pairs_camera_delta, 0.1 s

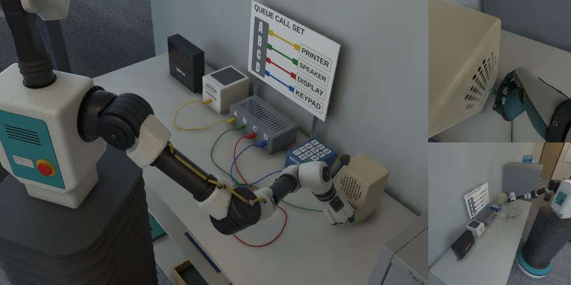R 393 218 1413, 17 33 93, 62 70 -36, 1, tips 18 35 106, 19 56 108, 7 46 62, -10 43 56, -22 42 51. Base. Camera 1119, 0 -76 -65

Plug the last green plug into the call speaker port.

position x=+1 y=-2 z=+1 rotation rx=+0.1 ry=+0.1 rz=+0.1 grip=-1 thumb thumb_x=+2 thumb_y=+14 thumb_z=-8 index index_x=+3 index_y=-16 index_z=-11 middle middle_x=+0 middle_y=+0 middle_z=+0 ring ring_x=+0 ring_y=+0 ring_z=+0 little little_x=+0 little_y=+0 little_z=+0 | base forward=+0 left=+0 turn_left=+0.0
